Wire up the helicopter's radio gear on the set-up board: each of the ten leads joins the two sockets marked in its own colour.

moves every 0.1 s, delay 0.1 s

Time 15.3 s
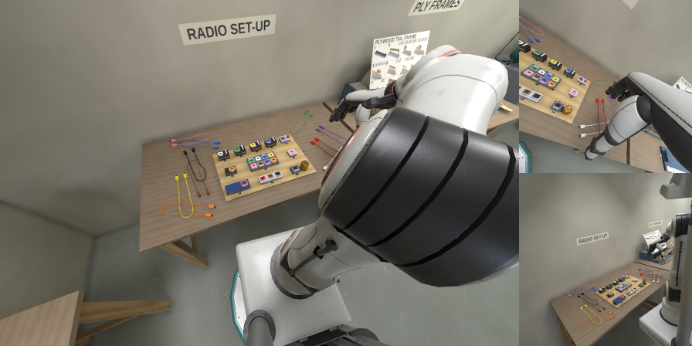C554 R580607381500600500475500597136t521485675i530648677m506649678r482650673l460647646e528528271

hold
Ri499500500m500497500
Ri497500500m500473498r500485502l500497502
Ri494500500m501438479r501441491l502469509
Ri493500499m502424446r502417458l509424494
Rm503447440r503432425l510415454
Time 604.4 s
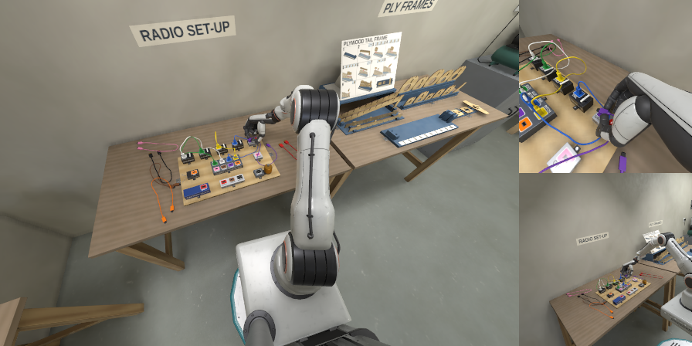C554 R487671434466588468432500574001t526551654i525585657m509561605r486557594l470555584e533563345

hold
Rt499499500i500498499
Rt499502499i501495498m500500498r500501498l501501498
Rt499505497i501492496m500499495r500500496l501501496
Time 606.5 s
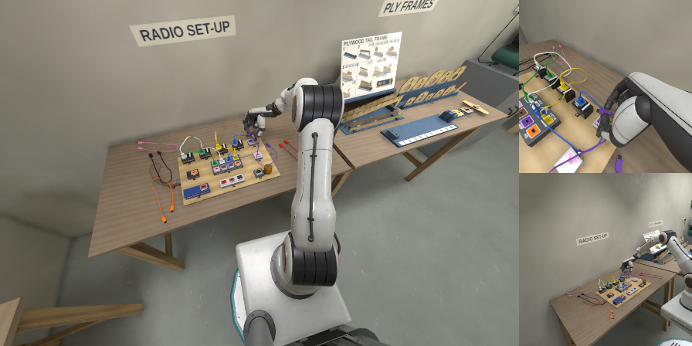C554 R487661434465588468432500574000t525552654i525583656m509563591r486560582l469559574e533559341

R500494499i502490495m500500498l500500499
R499488498504497498500t502510496m500500498r500501498
R498484497510493497500l500501499
R497484497516489495500
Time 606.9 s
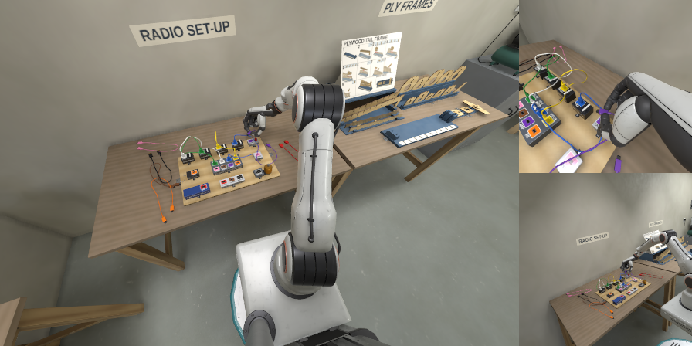C554 R487658434467589470431499572000t524553653i526582656m509563590r486560581l469559573e533557340

R498488497520485493500m500501499
R498492496522484493500
R499494496521485493500t502512495i502488494
R499496496520486494500t502514494i503486493
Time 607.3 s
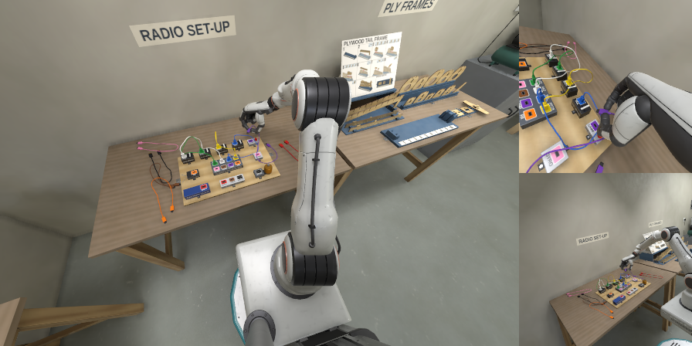C554 R486654434479598492417487555000t524553654i526582656m509564589r486561580l469560573e531550333

R499497496520486494500t502510496i502490495r499501498l500500499
R500499496518486494500t502511495i502488494r500501499
R500500496518486494500i501489494m500500499
R500501497518487494500i502488494
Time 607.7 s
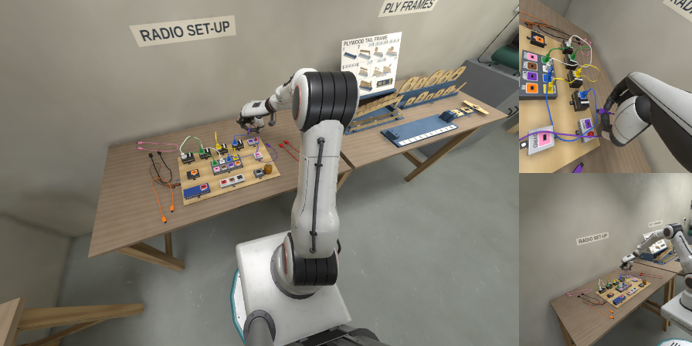C554 R486653434488598518407482531000t525553654i526582656m509564589r486561579l468560572e530545327

R500501496517488494500t502514494i503486493
R501501497517488495500t502513494i503487493
R501502497517488495500t502514494i503486493m500500501
R501503497516488495500t502516492i502484491
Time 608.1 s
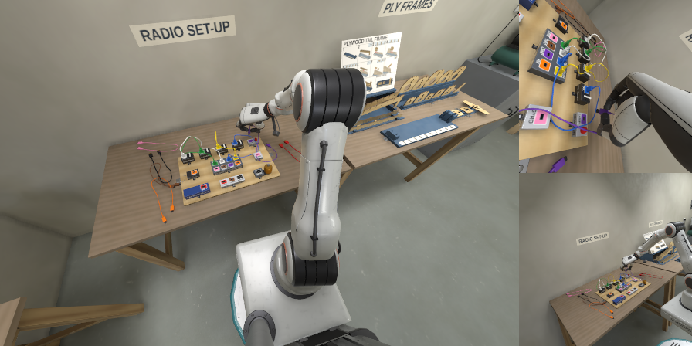C554 R487653435490589545401486506000t525553654i527582656m509564588r486562579l468560572e530542322

R501505497516488495500
R501506497516488495500
R501507497516488495500t503518491i504482490
R501509498515489495500t502516492i503484491
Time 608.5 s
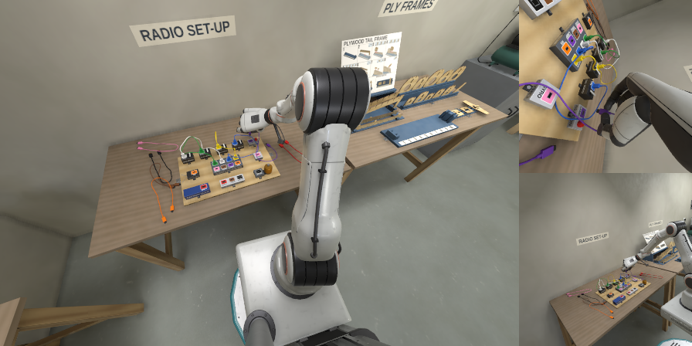C554 R487655435487578561401494488000t524553654i526582656m509564589r486562579l468560572e530541321

R502511498513491496500t503518491i503482490
R502514499509494497500t503520489i502479488
R501515499504497498500t503517492i503483491m500500499r499500499
R500509499t503513494i503487493m500500498r499501498l500501499
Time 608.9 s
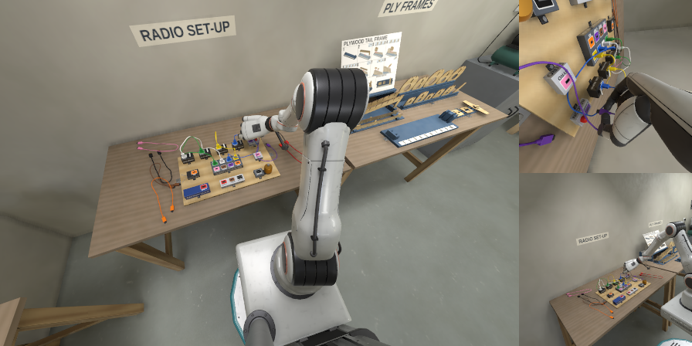C554 R487660435483565574404504474000t523554653i526582656m509564589r486562579l468560572e531543324

Rt502509496i502490495
R501499498500500500500m500500499r500500499l501500500
Rm500500501r500500501
hold
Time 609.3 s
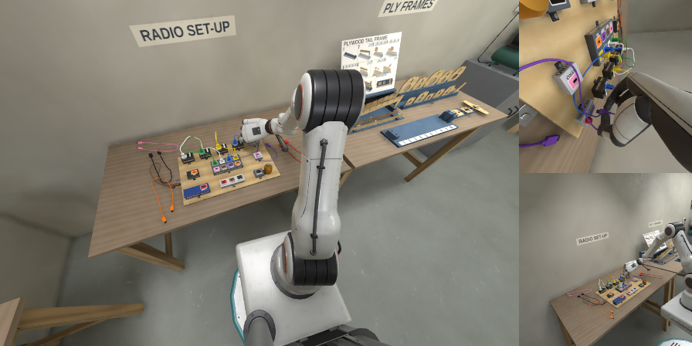C554 R487662435483565574404504473000t523553654i526582656m509564587r485562578l468560571e531544325

R500500500500500501500
R501503500496499505500
R502506501493499509500
R502506500495499507500t502511495i502489494m500500501r500499500l501499501
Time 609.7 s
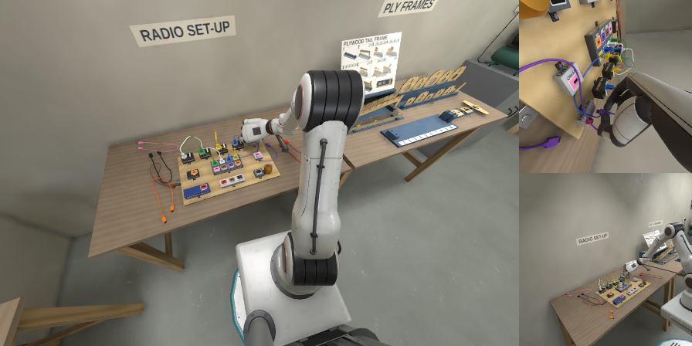C554 R487663435479567571404499473000t523553654i526582656m509564588r486562579l468560571e532546328

R500504499
R500503499t502510496i502490495
R500503499
R501502500
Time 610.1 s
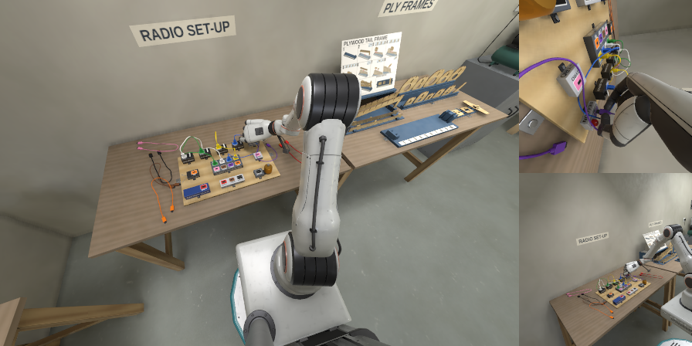C554 R487665435475568569404494472000t523553654i526582656m509564589r486561579l469559572e533547330

Rt502511496i502489495
R500501499t503513494i503487493
Rt503516493i503484492
Rt504519491i503481490
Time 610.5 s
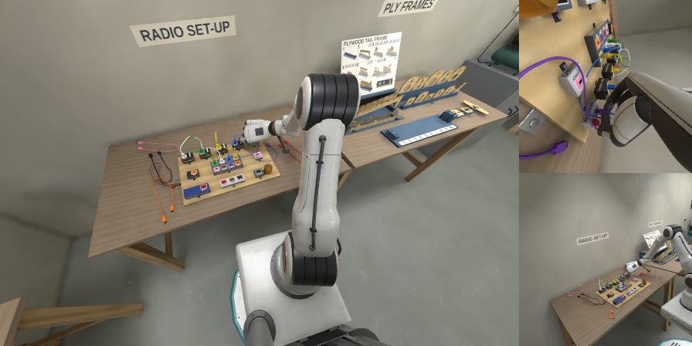C554 R487665436475568569404494472000t523553653i527582656m509564589r486561579l469559572e532548330

R501500499t504521489i503479488
R501498499t505522489
R501496499
R501495499i501478487
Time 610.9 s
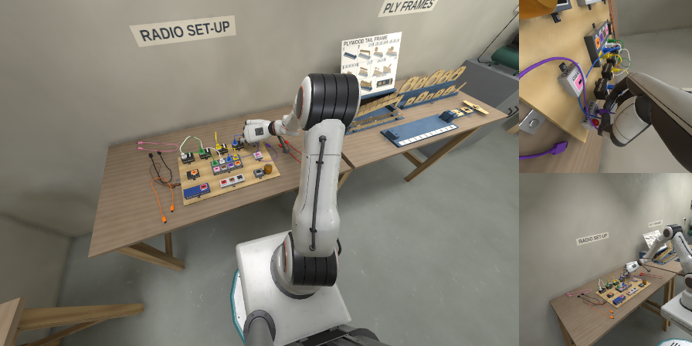C554 R487665435475568569404494472000t523554653i529582656m509564589r486561579l469559572e533548330

R500496500t504520489i501479488
R499498501t503516492i500483491m500500498r500501499l500501499
R499501501t502512495i501487494m500501497r500502498
R500502499t502510496i502489495m500500499r500501498
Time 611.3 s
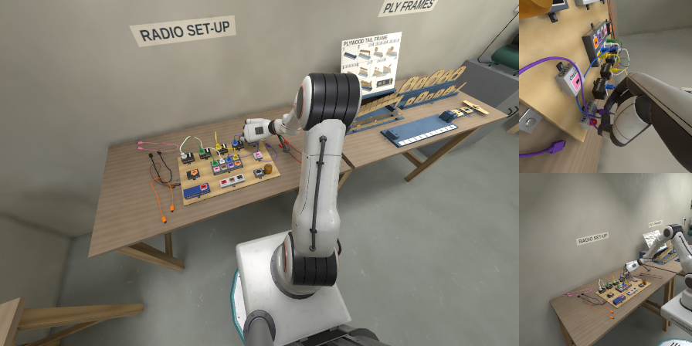C554 R487664436475568569404494472000t523554654i526582656m509564589r486561579l469559572e532547330

R501502499r499500500
R501503499l501500501
hold
R500501499t503511495i503488494m500500501
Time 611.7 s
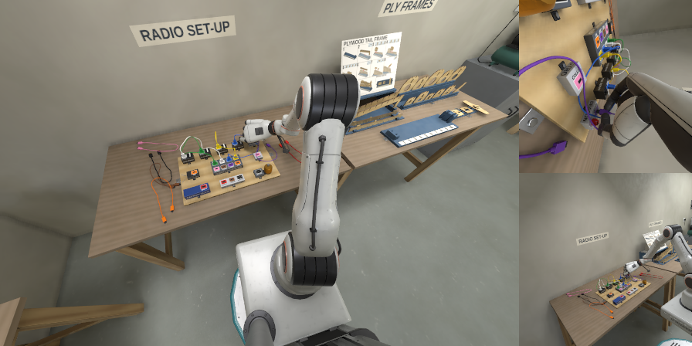C554 R487665436475568569404494472000t523553654i526582657m509564587r485562579l468560571e532548330

Rt503514493i503485492
Rt504516492i503483491
Rt504519490i503480489l501499501
R501501498503503504500t504521489i504478487
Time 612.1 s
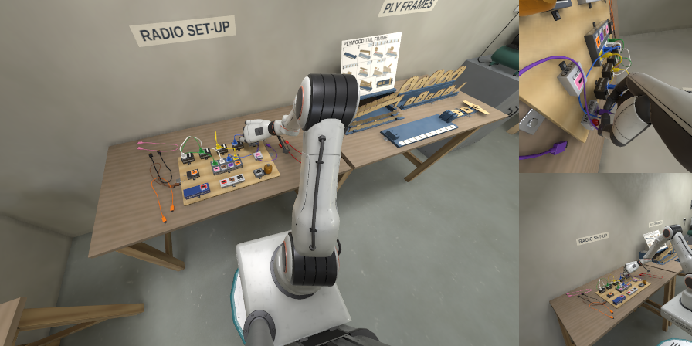C554 R486665436475568569404494472000t523554654i526582657m509565588r485562579l468560572e532548331

R502502497506505508500t505522488
R502502497503505505500
R501501499498503501500t505522488i504478487
R501502499499497502500
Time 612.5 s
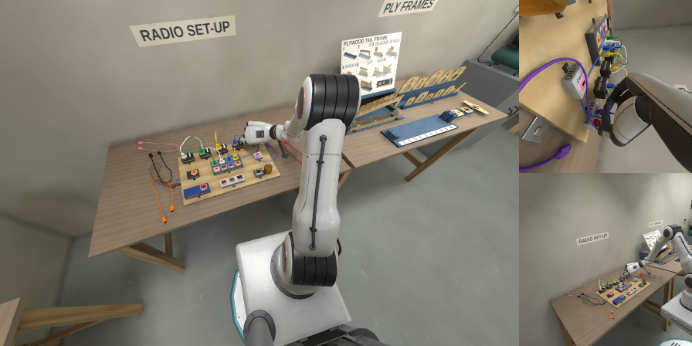C554 R487665436475564573403488478000t523554654i526582657m509565588r485562579l469559572e533548331

R502502499502493505500
R502503498504491503500
R501503498505492498500
R499503499503496495500
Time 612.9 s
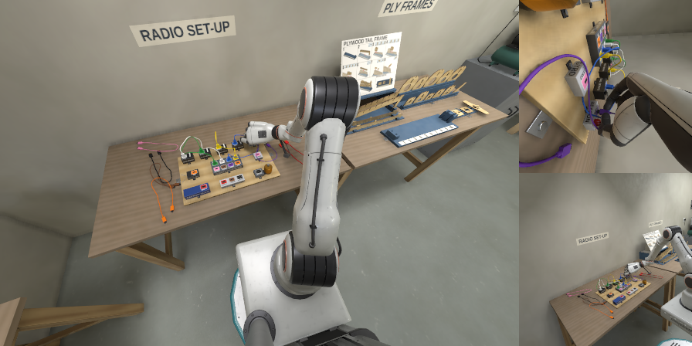C554 R487665436466560572406486468000t523554653i526582657m509565588r485562579l469559572e535551334

R499503499500500494500
R500503499498505498500
R501504500497507502500
R502505499498504503500
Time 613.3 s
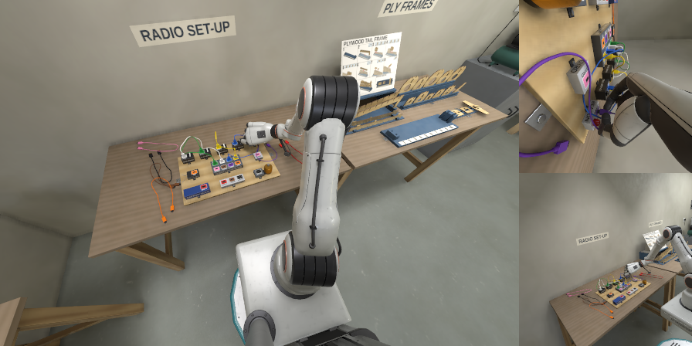C554 R487666436470561573405491469000t522554653i526582657m509565588r485562579l469559572e534549333

R502506499500500501500
hold
hold
hold
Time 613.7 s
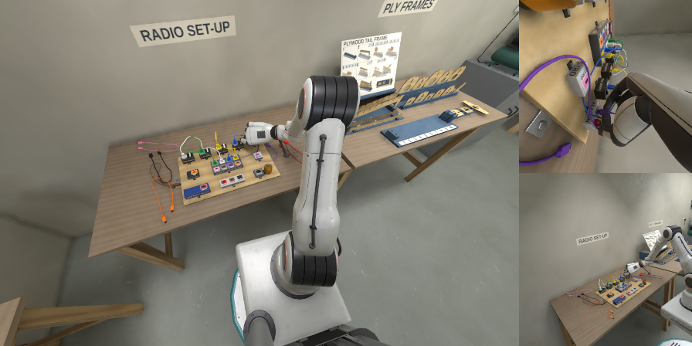C554 R487666436470562573405488471000t522554653i526582657m509565588r485562579l469559572e534550333

R501505500500499498500
R500505500501498495500
R500505500500498494500
R501505500500499495500
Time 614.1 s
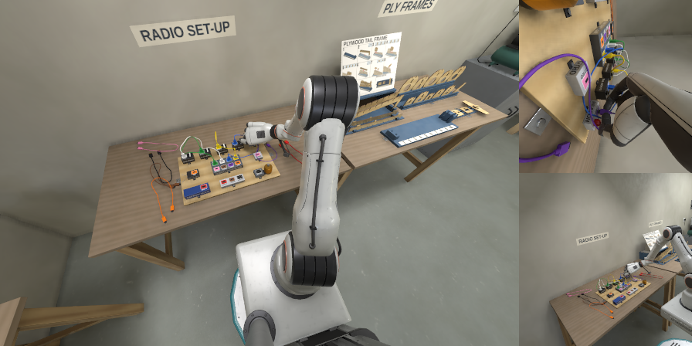C554 R487666436472562573405493470000t522554653i526582657m509565588r485562579l469559572e533549332

R501506500501501497500
R501506499501502499500
R502506500500500500500
R502507500499498500500
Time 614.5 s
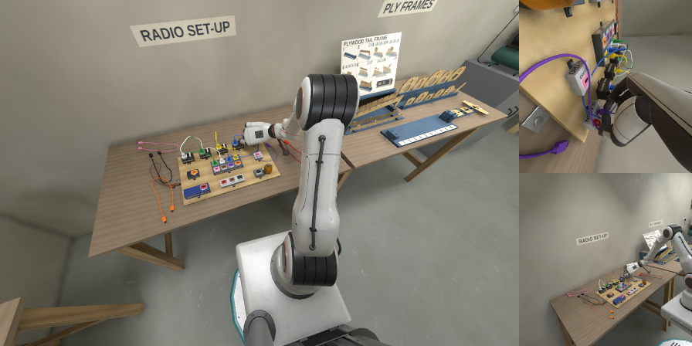C554 R486666436475563574405496471000t522554653i526582657m509565588r485562579l469559572e533548331

hold
R502507500500501500500
hold
R502507499
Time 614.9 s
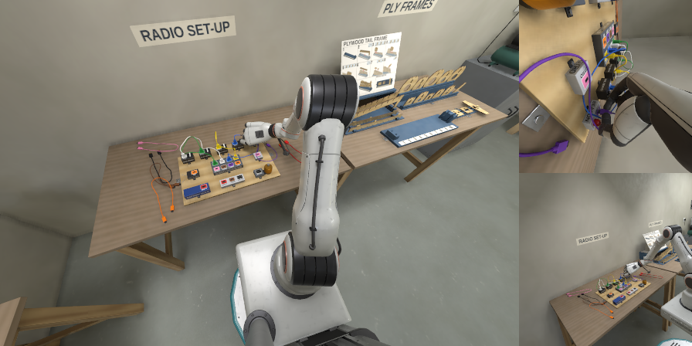C554 R486666436474563573405496470000t522554653i526582657m509565588r485562579l469559572e533549332

hold
hold
R502507500500499499500
R502507500499498497500
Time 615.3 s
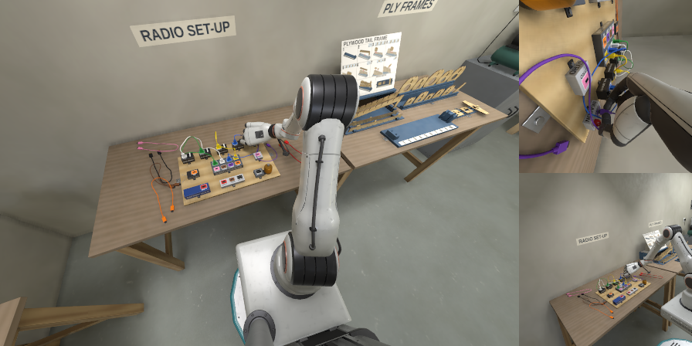C554 R486666436474563573405496470000t522554653i526582657m509565588r485562579l469559572e533548332

R502507500499500497500
R502508500500502498500
R502507500500501499500
R502507500500499500500
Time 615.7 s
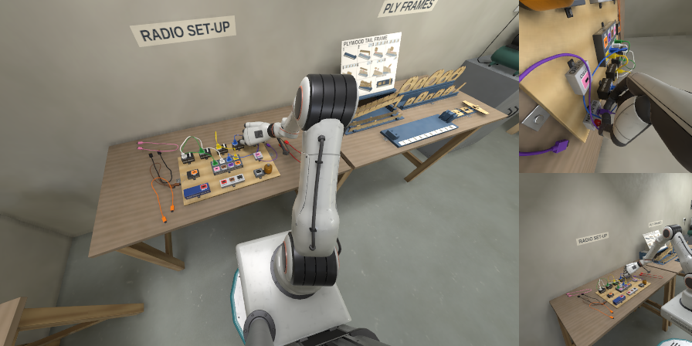C554 R486667436476564573405499470000t522555653i526583657m509565588r485562579l469559572e532548331

hold
hold
hold
Rt505519491i503479488m500499502r500499501
Rt504509496i502488494m500498507r501497504l501499502
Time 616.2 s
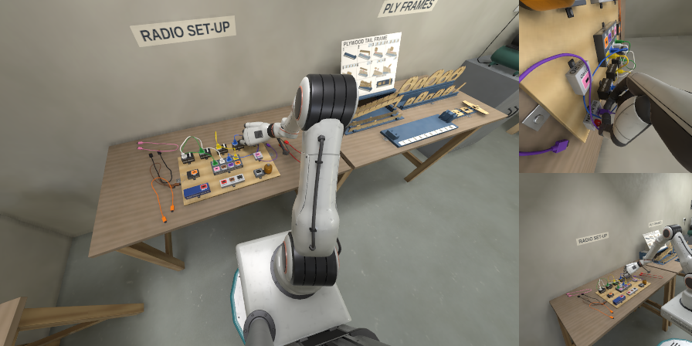C554 R486667436476564573405499469000t522555653i526583657m509565588r485562579l469559572e532548331

Rt502497500i499499498m500498512r500498507l501498507
Rt501493502i497503500m500501511r500498508l501497511
Rt503492502i499503500m500500509
Rt504491503i498503500m500499506r500500503l501499505
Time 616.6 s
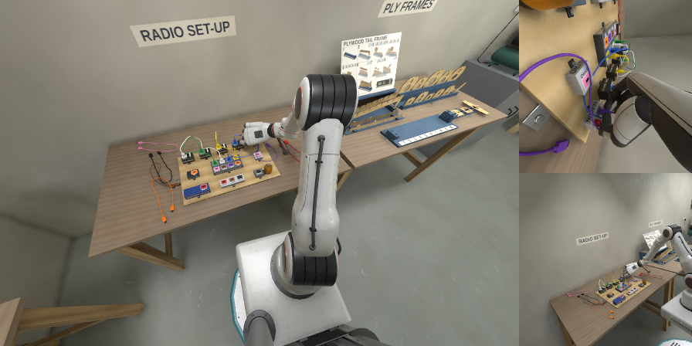C554 R486667436476564573405499469000t521554652i526585656m509563601r486558588l469556581e532548331

Rt505490504i498502500m500499502r500500503
Rt505489505m500500501r500500503
R502503500t506488506r500500503
R502499499t507487506i499501501r500499502
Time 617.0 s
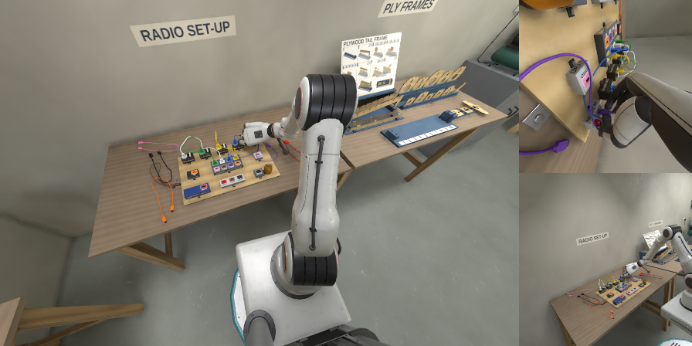C554 R486667436476564573405500469000t521552651i525586656m509562605r486558591l470555584e532548331

R501495499498502499500t507488505r500499502
R501493500496507495500t506490504i500499500
R501492500494511492500
R502491499493513490500
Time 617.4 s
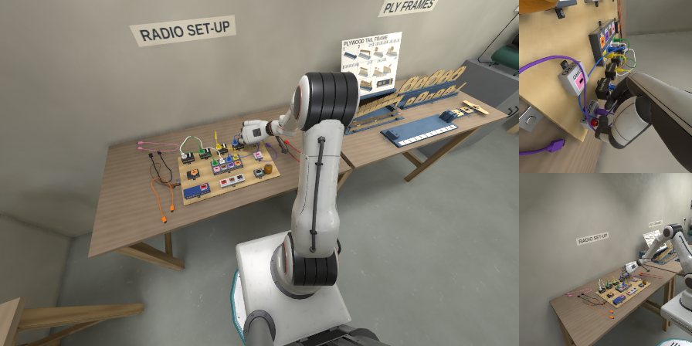C554 R486665436482567572404502474008t527545655i525587657m509562605r486557594l470555584e530546328

R500493499494511491500t500499501
Rt496506498
Rt496508497
hold
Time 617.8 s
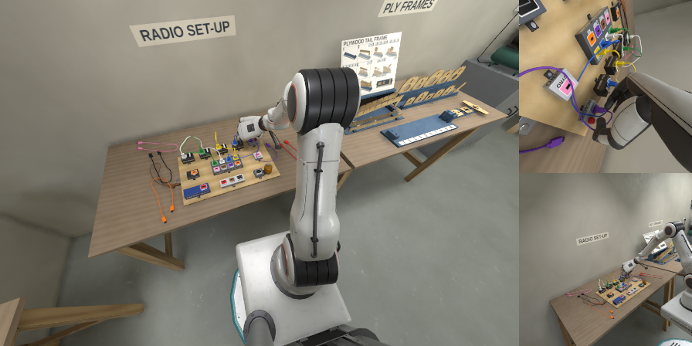C554 R487663436500574567402512487010t526543657i525587657m509562605r486557594l470555584e527542322

Rt499503499
R499500500t499503500i500495500
R498501500i501495500
R498501500t500504500i501495500
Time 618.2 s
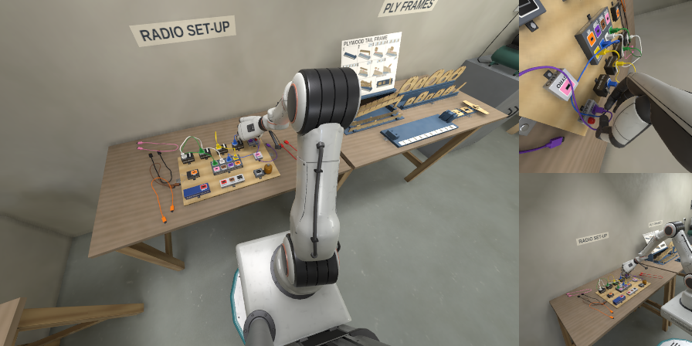C554 R487663436500574567402512487004t524548655i525584657m509562605r486557594l470555584e527542322

Rt500504500i500499500
Rt500504500
Rt500504500
R502500499t500504499
